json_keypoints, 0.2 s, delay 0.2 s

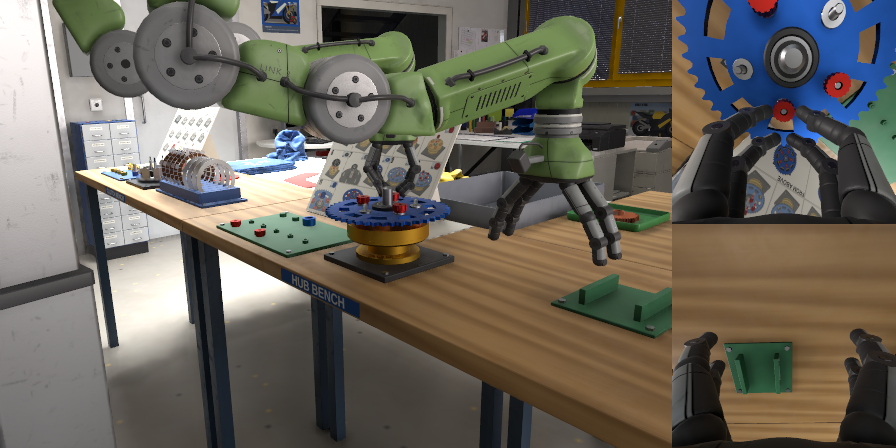R 459 -402 961, 0 0 -100, 16 99 0, 126, tips 19 -81 143, 18 80 143, -18 81 143, -18 -81 143. L 582 -31 980, 0 0 -100, -55 83 0, 25, tips 18 20 147, 18 -21 147, -18 -11 146, -18 11 146. Base. Camera -272 -695 1183, 70 67 -25, 69 -72 -3
{"right": {"points": [459.1, -401.6, 1080.5, 447.3, -474.2, 960.9, 471.1, -330.1, 960.2], "thumb": [18.7, -80.7, 142.7], "index": [18.4, 80.2, 142.6], "middle": [-18.4, 81.1, 142.6], "ring": [-18.4, -80.7, 142.6]}, "left": {"points": [583.0, -30.2, 1099.5, 570.1, -11.8, 979.5, 594.9, -49.2, 979.5], "thumb": [18.4, 20.2, 146.7], "index": [18.4, -20.7, 146.7], "middle": [-18.4, -10.7, 146.2], "ring": [-18.4, 10.8, 146.4]}, "base": [0.0, 0.0, 0.000]}

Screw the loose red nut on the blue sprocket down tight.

{"right": {"thumb": [18.7, -81.2, 142.8], "index": [18.4, 80.9, 142.4], "middle": [-18.4, 80.7, 142.6], "ring": [-18.4, -80.5, 143.1]}, "left": {"points": [583.5, -30.6, 1099.8, 571.4, -13.3, 979.7, 594.8, -48.6, 979.8], "thumb": [18.4, 18.2, 146.8], "index": [18.4, -18.6, 146.7], "middle": [-18.4, -7.0, 146.3], "ring": [-18.4, 6.5, 146.5]}}
